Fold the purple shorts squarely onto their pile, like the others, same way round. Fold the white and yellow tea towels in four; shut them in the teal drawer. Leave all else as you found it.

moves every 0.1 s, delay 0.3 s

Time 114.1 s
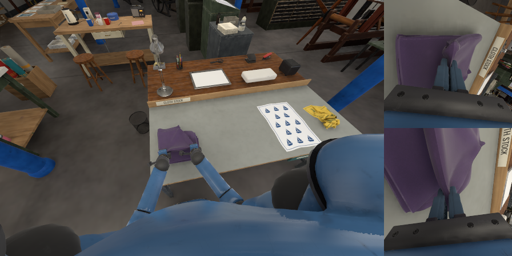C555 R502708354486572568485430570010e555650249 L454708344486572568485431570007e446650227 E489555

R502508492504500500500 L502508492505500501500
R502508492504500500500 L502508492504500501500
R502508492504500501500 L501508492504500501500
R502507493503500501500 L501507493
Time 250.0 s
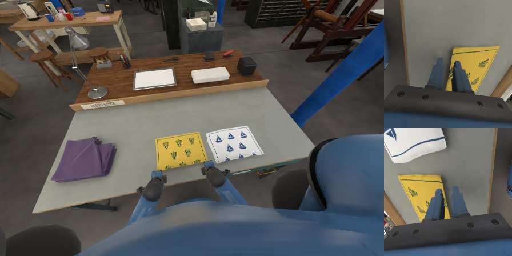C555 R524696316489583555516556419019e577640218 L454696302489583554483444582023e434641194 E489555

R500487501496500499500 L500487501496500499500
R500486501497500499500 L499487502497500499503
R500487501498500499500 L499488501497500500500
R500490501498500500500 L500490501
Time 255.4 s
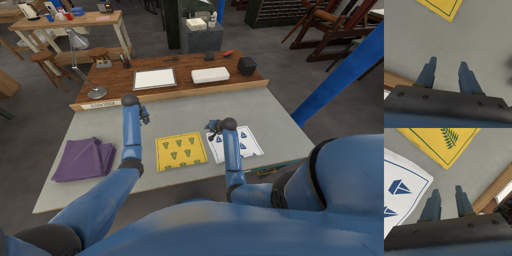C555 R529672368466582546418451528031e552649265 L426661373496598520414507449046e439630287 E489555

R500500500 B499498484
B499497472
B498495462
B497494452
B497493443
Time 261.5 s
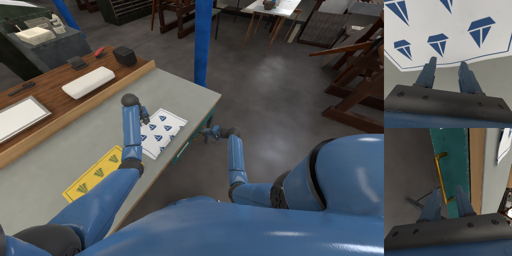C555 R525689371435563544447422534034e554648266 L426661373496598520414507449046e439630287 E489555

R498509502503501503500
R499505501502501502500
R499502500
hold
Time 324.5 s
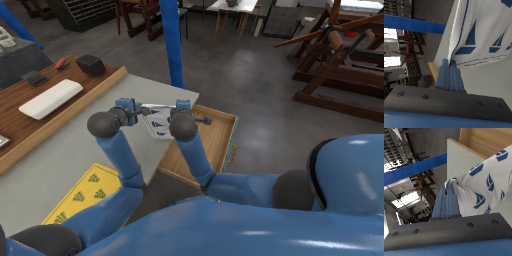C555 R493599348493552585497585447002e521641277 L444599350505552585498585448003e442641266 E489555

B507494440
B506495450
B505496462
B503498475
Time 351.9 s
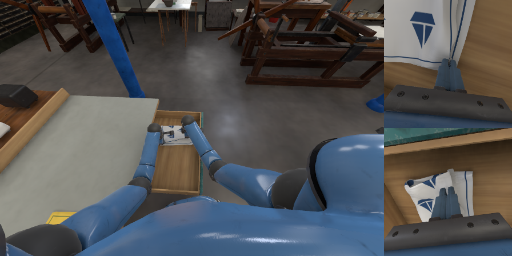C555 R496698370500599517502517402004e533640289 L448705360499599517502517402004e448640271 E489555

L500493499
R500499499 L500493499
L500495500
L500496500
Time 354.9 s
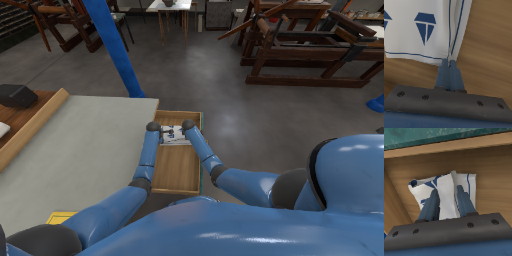C555 R497699370500596528502528404036e536642283 L448700359499599517502517401004e447641270 E489555

R500504501
R500503501
R500502501
R500502501501500500500
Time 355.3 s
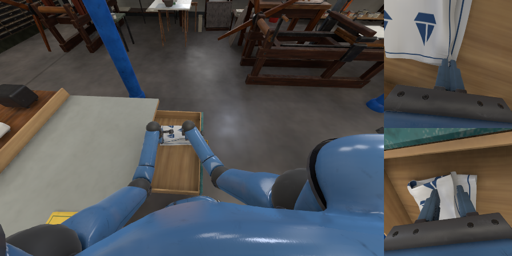C555 R497701370500595530502530405036e536642283 L448700359499599517502517401004e447641270 E489555

R500502501
R500501501
R500500502
R500501502
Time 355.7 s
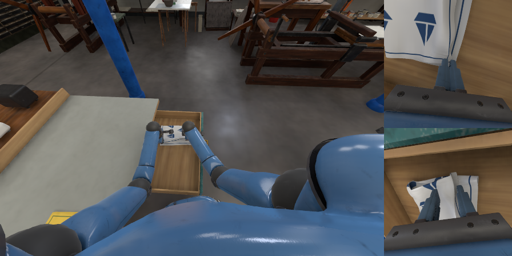C555 R497702371500595531502531405036e536642283 L448700359499599517502517401004e448641269 E489555

R500501502
R500500502
hold
R501500501
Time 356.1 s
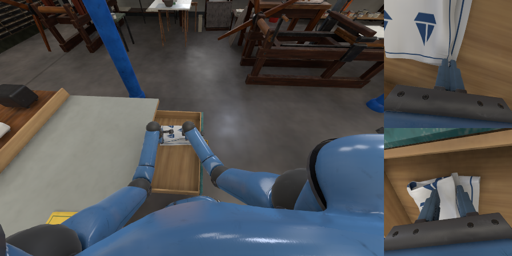C555 R497703372500595531502531405036e535642283 L448700359499599517502517401004e447641270 E489555

hold
hold
R500500500
hold
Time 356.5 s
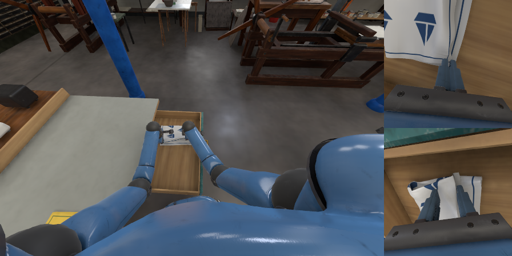C555 R497703372500595531502531405036e535642284 L448700359499599517502517401004e448641270 E489555

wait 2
R500500500
R500501500
R500502500
R500502501
R500501501
R500501500
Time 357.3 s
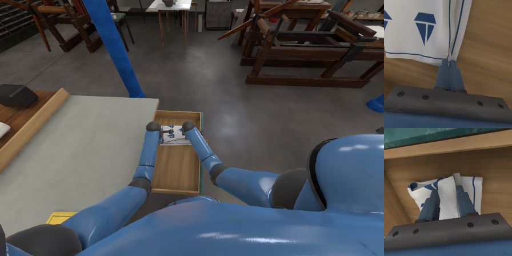C555 R497703373500595531502531405036e535642284 L448700359499599517502517401004e447641270 E489555

R500501500
hold
hold
hold
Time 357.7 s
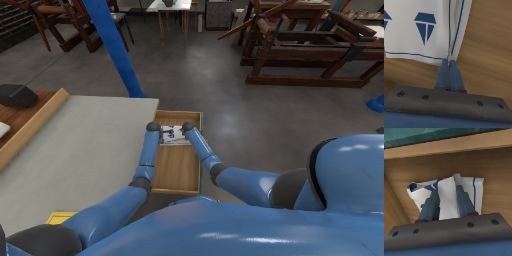C555 R497704373500595531502531405036e535642284 L448700359499599517502517401004e448641269 E489555

R500500500
R500501500
hold
R500501501
R500501501
R500501500
R500501500
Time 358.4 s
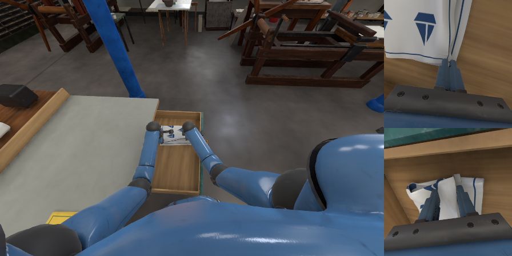C555 R497705373500595531502531405036e535642285 L448700359499599517502517401004e447641270 E489555

R500501500
hold
hold
R500501501
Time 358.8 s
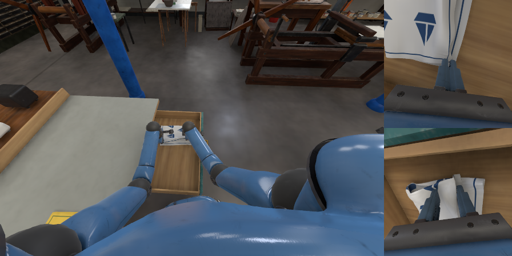C555 R497705373500595531502531405036e535641285 L448700359499599517502517401004e448641270 E489555

hold
hold
hold
hold
R500501500
R500502500
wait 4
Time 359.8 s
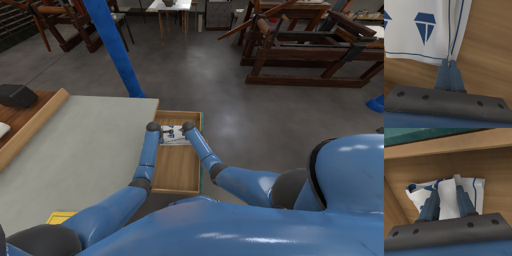C555 R497705374500595531502531405036e535641285 L448700360499599517502517402004e447641270 E489555

hold
R500501499
R500501498
R500501498
R500501497
R500501496
R500501496
R500501497
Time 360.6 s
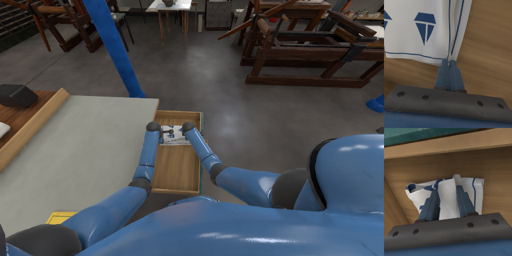C555 R497705373500595531502531405036e535642285 L448700359499599517502517401004e447641270 E489555

R500501497
R500501497
R500501497
R499501496
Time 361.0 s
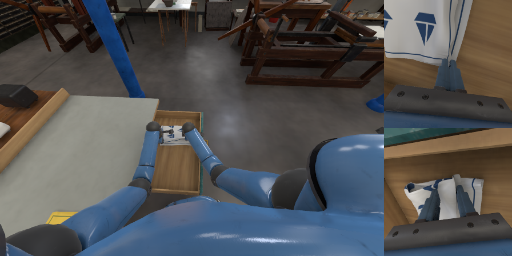C555 R497705372500595531502531405036e535642284 L448700360499599517502517401004e447641270 E489555

R499501496
R499501497
R500501497
R500501497
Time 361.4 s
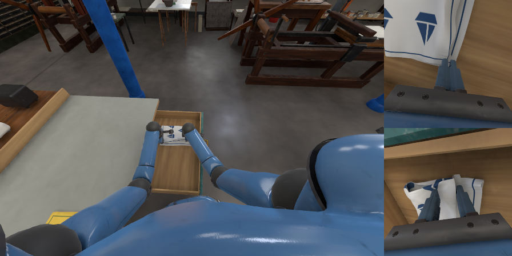C555 R497705371500595531502531405036e536642283 L448700360499599517502517401004e447641270 E489555

R499501497
R499501497
R500501497
R500501497
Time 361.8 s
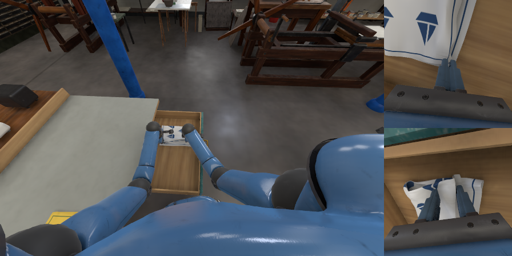C555 R497705370500595531502531405036e536643282 L448700360499599517502517401004e448641270 E489555

R500501496
R500501496
R500501497
R500501497
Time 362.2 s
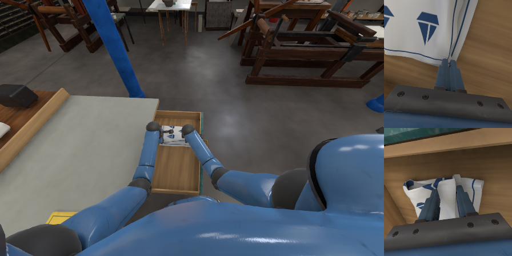C555 R496705369500595531502531405036e536643281 L448700360499599517502517401004e447641270 E489555

R500501496
R500501496
R499501497
R499501497
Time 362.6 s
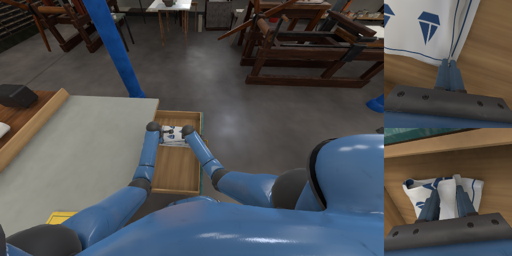C555 R496705367500595531502531405036e537644280 L448700360499599517502517401004e447641270 E489555

R500501497
R500501497
R500501497
R500501497
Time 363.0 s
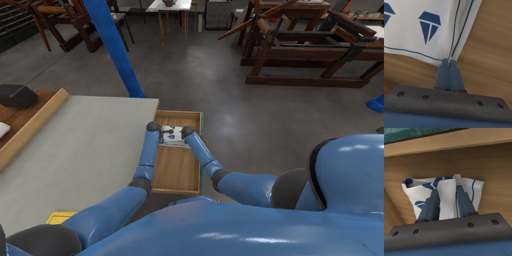C555 R496705366500595531502531405036e537644279 L448700360499599517502517401004e447641270 E489555

R500501497
R500500498
R499499498
R499498498
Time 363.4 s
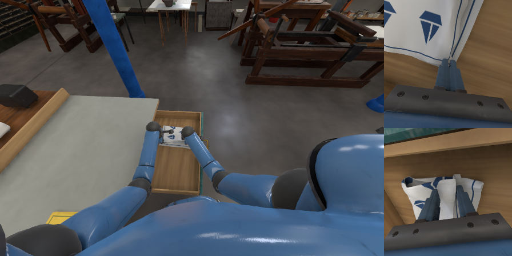C555 R496705365500595531502531405036e537644278 L448700360499599517502517401004e448641270 E489555

R500497499
R500496499
R500495499
R500495499
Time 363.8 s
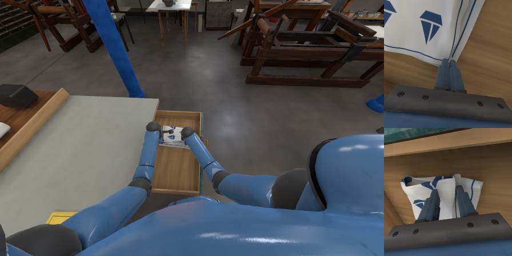C555 R496705364500595531502531405036e537645277 L448700359499599517502517401004e447641269 E489555

R500495498
R500495498
R500494498
R500494498
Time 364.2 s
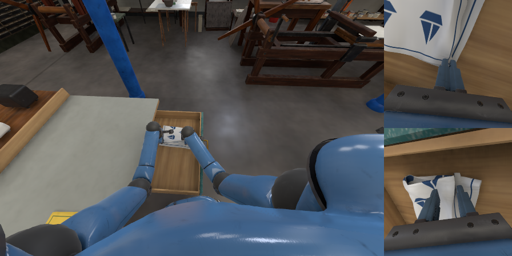C555 R496703363500595531502531405036e538645277 L448700359499599517502517401004e447641270 E489555

R500494498
R500493497
R500493497
R500493497
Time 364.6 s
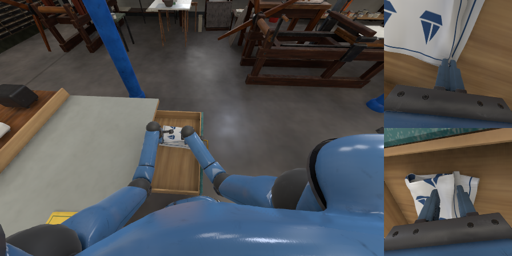C555 R496701362500595531502531405036e538645276 L448700359499599517502517401004e447641270 E489555

R499492498
R499492497
R500492497
R500493497
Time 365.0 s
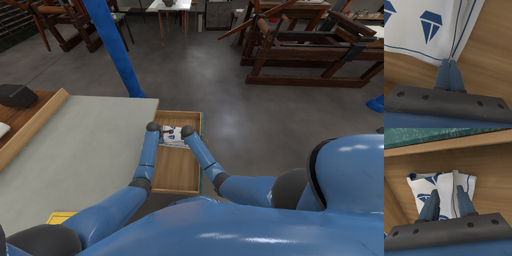C555 R496698361500595531502531405036e538645275 L448700359499599517502517401004e447641270 E489555

R500494497
R500496498
R500498499
R500499500
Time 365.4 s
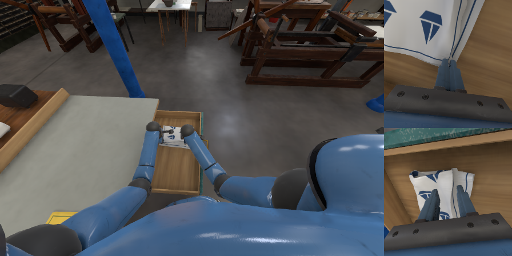C555 R496695360500595531502531405036e539646274 L448700359500599517502517401004e448641269 E489555

hold
hold
hold
hold
R500500500499500500500
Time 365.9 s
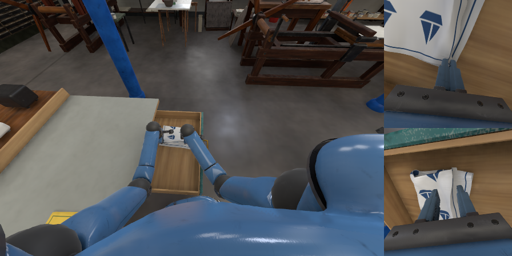C555 R496693360500595531502531405036e539646274 L448700359499599517502517401004e447641270 E489555

hold
R501500500499500500500
R501500500498501500500
R501500501498501500500
R501500501498500500500
R501501501497500500500
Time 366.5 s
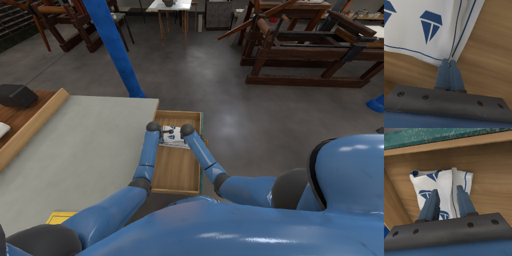C555 R496693360500595530502530405036e538645275 L448700359499599517502517401004e448641269 E489555

R501501501497501500500
R500501500498501500500
R500501500498501500500
R501502501498500500500
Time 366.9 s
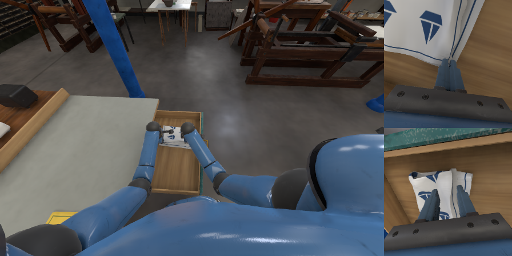C555 R496694360500597526501526403036e538645277 L448700359499599517502517401004e447641270 E489555

R501502501498500500500
R500502500497501500500
R500502500
R501502501498500500500
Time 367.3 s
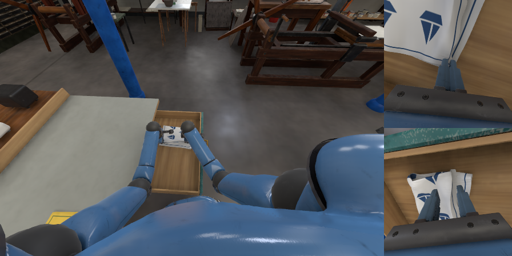C555 R497694360500597523500523403036e537644278 L448700359499599517502517401004e448641270 E489555

R501503501497500500500
R501503500497501501500
R501502500498501501500
R501503500498501500500
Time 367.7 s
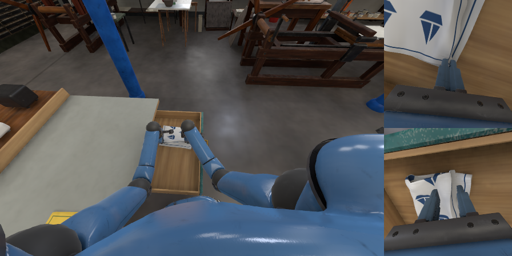C555 R497696361500598519499519402036e536644280 L448700359499599517502517401004e448641269 E489555

R500503500498500500500
R500503500498500500500
R500503501498501500500
R500503501497501500497
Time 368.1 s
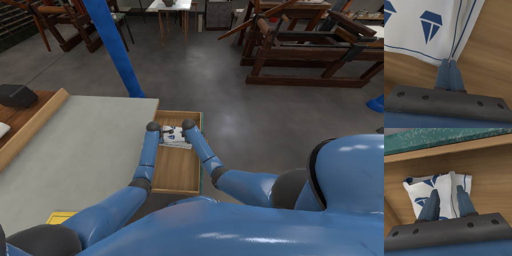C555 R497697361500599515498515401036e536643282 L448700359499599517502517401004e447641269 E489555

R501503500497500500497
R501503500498500500500
R501503501498501500500
R500504501498501500500
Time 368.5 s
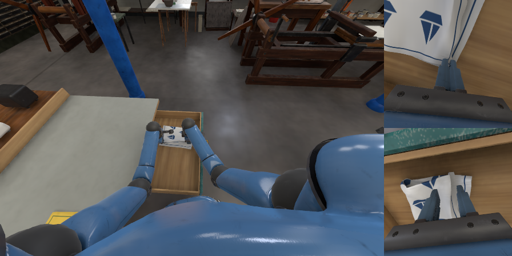C555 R497699361500599512497512401036e535642284 L448700359499599517502517401004e447641270 E489555

R500504500498500500500
R500504500
R501505500499500500500
R501506500498500500500
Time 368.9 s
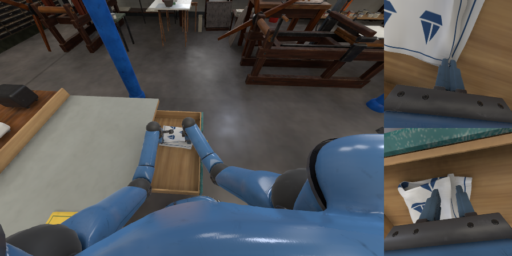C555 R498700361500600508497508400033e535641286 L448700359499599517502517401004e447641270 E489555

R500507500498500500500
R500507500498500500500
R500506500
R500504501
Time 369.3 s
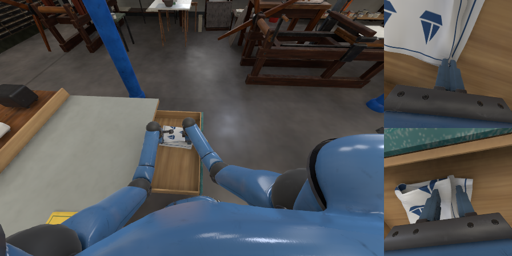C555 R498703362500600506497506400033e534640287 L448700360499599517502517401004e447641270 E489555

R500503500
R500501500499500500500
R500501500
hold
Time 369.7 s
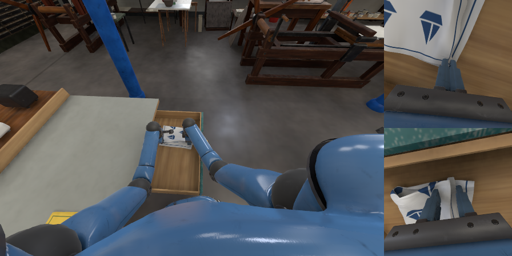C555 R498706362500600504497504400033e534640288 L448700359499599517502517401004e448641269 E489555

hold
hold
R500499499500500500494
hold
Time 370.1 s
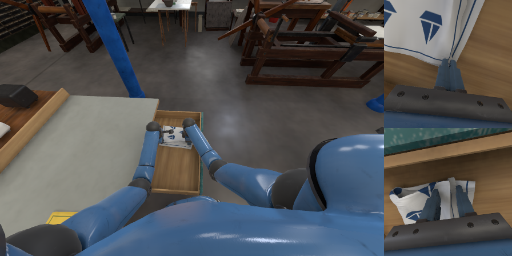C555 R498706362500600503497503400033e534639289 L448700359499599517502517401004e448641269 E489555

hold
hold
hold
hold
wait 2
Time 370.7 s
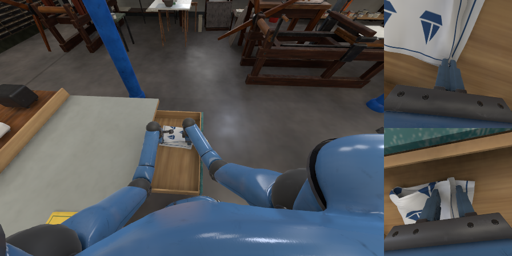C555 R498706362500600503497503400033e534639289 L448700359499599517502517401004e447641270 E489555

R500500500500500500493
hold
hold
hold
R500500500500500500490
